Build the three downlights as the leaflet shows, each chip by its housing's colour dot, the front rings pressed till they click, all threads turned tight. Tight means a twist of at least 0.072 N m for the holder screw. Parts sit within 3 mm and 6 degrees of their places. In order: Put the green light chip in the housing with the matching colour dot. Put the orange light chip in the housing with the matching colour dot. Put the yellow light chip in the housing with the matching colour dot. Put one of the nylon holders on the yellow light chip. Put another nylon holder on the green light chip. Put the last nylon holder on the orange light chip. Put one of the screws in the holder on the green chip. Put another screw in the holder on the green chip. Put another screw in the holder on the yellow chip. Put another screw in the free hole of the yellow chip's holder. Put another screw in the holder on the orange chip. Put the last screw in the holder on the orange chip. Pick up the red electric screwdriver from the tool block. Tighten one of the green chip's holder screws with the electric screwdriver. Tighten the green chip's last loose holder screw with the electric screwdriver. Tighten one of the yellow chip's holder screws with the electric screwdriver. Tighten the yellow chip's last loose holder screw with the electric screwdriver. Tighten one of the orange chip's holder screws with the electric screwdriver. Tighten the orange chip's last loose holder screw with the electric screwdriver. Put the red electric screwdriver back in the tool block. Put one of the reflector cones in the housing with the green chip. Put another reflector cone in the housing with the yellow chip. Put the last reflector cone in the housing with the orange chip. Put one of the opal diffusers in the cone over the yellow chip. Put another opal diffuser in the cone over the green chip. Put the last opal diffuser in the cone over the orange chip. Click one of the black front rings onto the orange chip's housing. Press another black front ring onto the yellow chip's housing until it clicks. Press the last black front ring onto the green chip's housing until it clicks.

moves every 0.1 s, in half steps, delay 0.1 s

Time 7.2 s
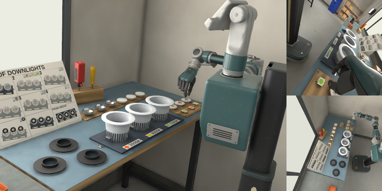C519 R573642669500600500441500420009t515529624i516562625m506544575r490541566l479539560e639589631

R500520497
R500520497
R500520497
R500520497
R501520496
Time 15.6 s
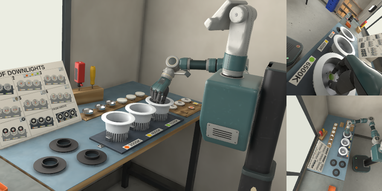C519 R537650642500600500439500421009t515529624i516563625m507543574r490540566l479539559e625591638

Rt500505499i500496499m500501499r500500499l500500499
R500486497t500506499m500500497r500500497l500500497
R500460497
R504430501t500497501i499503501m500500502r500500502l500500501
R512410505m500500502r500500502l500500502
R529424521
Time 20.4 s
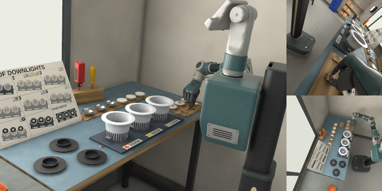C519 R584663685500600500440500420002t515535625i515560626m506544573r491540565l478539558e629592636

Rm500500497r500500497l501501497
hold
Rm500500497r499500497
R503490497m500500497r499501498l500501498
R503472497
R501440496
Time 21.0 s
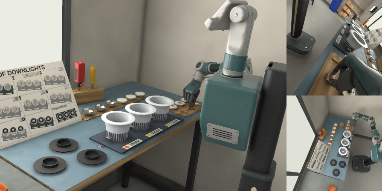C519 R584662685500600500440500420003t515534625i516560626m506545568r490540560l479540554e629592636

R500410494
R491394486
R475398469
R455422445
R436456425
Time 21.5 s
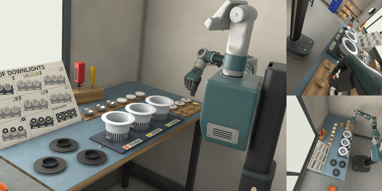C519 R581640681500600500440500420003t515534625i516559626m506545567r490541560l479541553e635588633

R425484413
R421496409
R421498409
R421498409
R421500409
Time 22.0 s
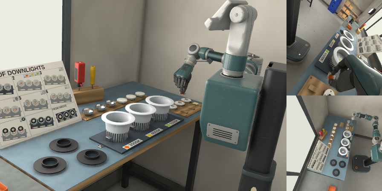C519 R564636662500600500440501420003t515534625i516559626m506545567r490541560l479541553e638587632

R421500409
R422498410
R422498410
R422498410
R422498410500502500500
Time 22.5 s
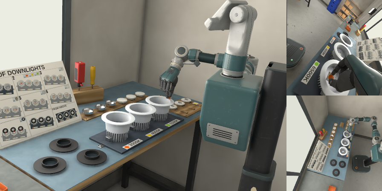C519 R542636638500600500440500420003t515534625i516559626m506545567r490541560l479541553e630589636

R422498410
R422498410
R422498410
R422498410e424498518
R421498409e420490514
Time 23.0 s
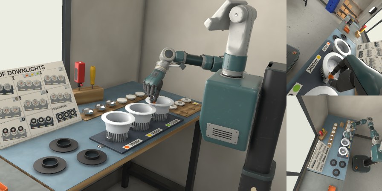C519 R524636618501600500440501420003t515534625i516559626m506545567r490541560l479541553e617594640

R421496412
R422500410
R422500410
R422500410
R422502410e403500487
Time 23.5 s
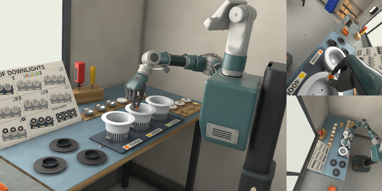C519 R502636594501600500440501420003t515534625i516559626m506545567r490541560l479541553e588594641

R433514420
R446534435
R466552458
R482560478
R495548490
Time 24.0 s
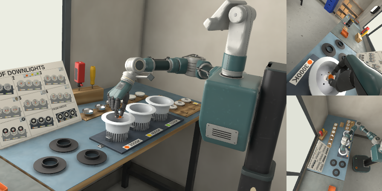C519 R488642578501600500440501420003t515534625i516559626m506545567r490541560l479541553e572596637

R501524496
hold
hold
hold
R501502499500498500500
R503506500499496501500
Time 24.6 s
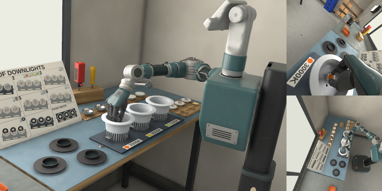C519 R488648577500600500440500420003t515534625i516559626m506545567r490541560l479541553e572599637

R504510498
R501508499
hold
hold
hold
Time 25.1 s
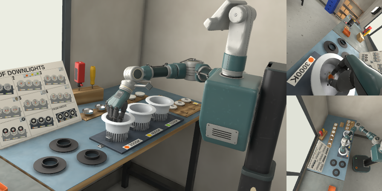C519 R488650578500600500441499419003t515534625i516559626m506545567r490541560l479541553e572600637

R503500497
R504500496
hold
R504500496m500500499r500501499
Rt501504499i501496499m500499501r500500501l501499501
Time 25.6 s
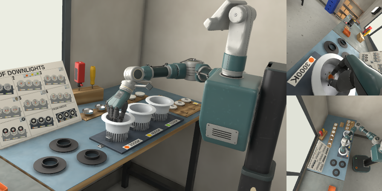C519 R488650577500600500441499419003t515534625i516559626m506545567r490541560l479541553e572600637

Rt500499499i500501499m500498504r500499503l500500502
Rt500496500i499504500m500500504r500497504l501498504
Ri499505500m500501504r500500505l501498503
Rt500496500m500500502l501498503
Rt501497500m500500502r500501503l500500502
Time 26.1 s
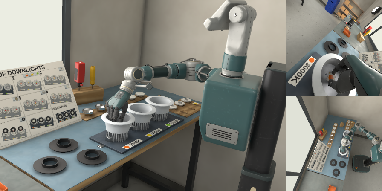C519 R488650577500600500441500419007t514531624i515563625m506544572r490540564l479539557e573600637

Rt501497500i500501500
R500500497t501500500m500500502
Rt500501500l500500501
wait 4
R500502497
hold
hold
R501472499t499501500i499501500
R501444499
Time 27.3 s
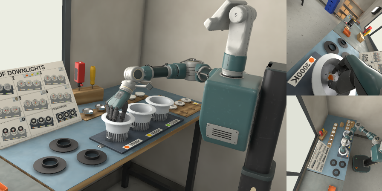C519 R488650577500600500441500419009t515530624i515564625m506544575r490540566l479539560e572600637

R500424497
R501432496i500499500e494470500
R501456496t500499500e499474501
Re501490501
hold
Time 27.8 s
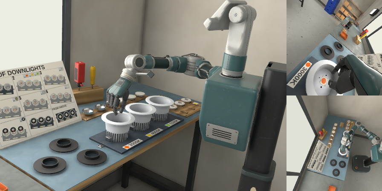C519 R488636577499600500441499419008t515530624i515564626m506544575r490540566l479539560e572594637

R501500499
hold
B501499497
B503495489
B507489477
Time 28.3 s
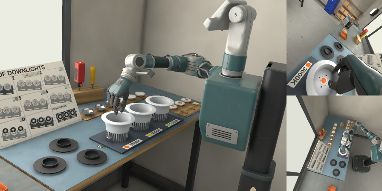C519 R488636578500600500441500420009t514529624i515563625m506544575r490540566l479539560e572594637

B510483463
R502500501500500500500 B514477451
B516472440
B518467432
B519464425
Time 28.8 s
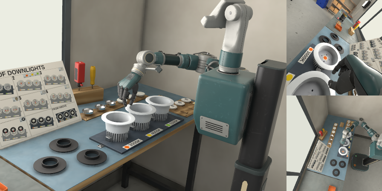C519 R499636606500600500429500430009t514529624i515563625m506544575r490540566l479539560e588594650

R502498497 B520462421
B521461418
B521461417
B521461418
B520463421
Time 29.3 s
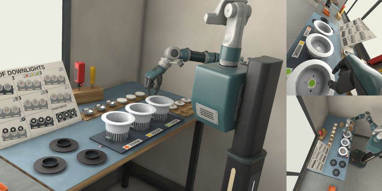C519 R533636655500600500411500455009t514529624i515563625m506544575r490540566l479539560e635594670

B519466427
B517470435
B515474444
B512479454
B509484466
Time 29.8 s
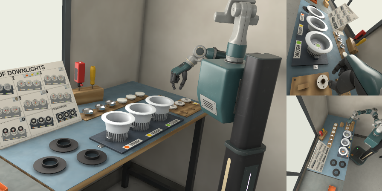C519 R563636680500600500403500474009t514529624i515563625m506544575r490540566l479539560e663594674

B506490479
hold
hold
hold
hold
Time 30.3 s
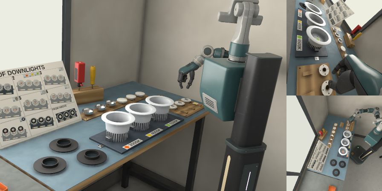C519 R571636685500600500402500479009t514529624i515563625m506544575r490540566l479539560e673594675

hold
hold
hold
hold
R500500498i500501500
R506500504500494500500
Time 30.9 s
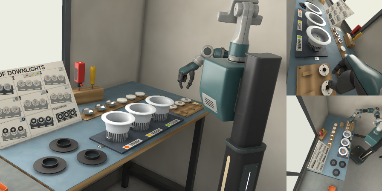C519 R571636686500600500402500479009t514529624i515563625m506544575r490540566l479539560e673594674

R514502510500486500500
R524514518500474500500
R532528524500468500500
R536536528500464500500
R536538528500464500500
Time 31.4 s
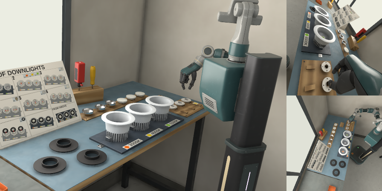C519 R576639689500600500407500464010t514529624i515564625m506544575r490540566l479539560e674596674

R534538526502464500500
R534540526502464500500
R536540528500464500500
R536538528500464500500e482510506
R536538528502464498500
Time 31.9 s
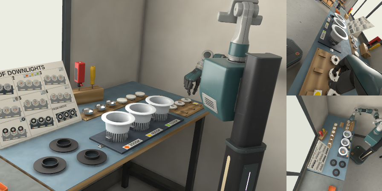C519 R585649697499600500422499437010t514529624i515564625m506544575r490540566l479539560e672602674

R534536526502464498500
R526538520500472498500
R518532514500482500500
R508520504502490500500
hold
